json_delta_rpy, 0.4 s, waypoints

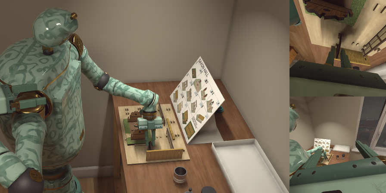R 108 -296 624, 84 53 -8, 53 -82 20, 110. L 426 164 73, 11 -41 -91, 96 27 0, 18. Base. Camera 500 -1187 1276, -7 82 -57, 99 11 5

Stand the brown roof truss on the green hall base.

{"right": {"position": {"x": 0.0, "y": 0.1, "z": 0.0}}, "left": {"position": {"x": 0.6, "y": -0.5, "z": 0.4}, "rotation": {"roll": 0.0, "pitch": -0.1, "yaw": 0.1}, "grip": 0.00}, "base": {"forward": 0.2, "left": 0.0, "turn_left": 0.0}}
